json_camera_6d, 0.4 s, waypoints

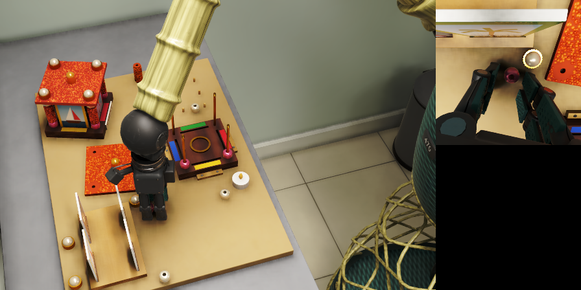R -133 125 1249, 0 65 76, 0 -76 65, 38. Camera 1077, 0 -65 -76
{"arm": {"position": [-0.133, 0.125, 1.249], "rotation": [-1.000, 0.004, -0.002, -0.005, -0.760, 0.649], "gripper": 0.038}}

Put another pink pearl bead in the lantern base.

{"arm": {"position": [-0.134, 0.125, 1.249], "rotation": [-1.000, 0.004, -0.002, -0.005, -0.760, 0.649], "gripper": 0.017}}
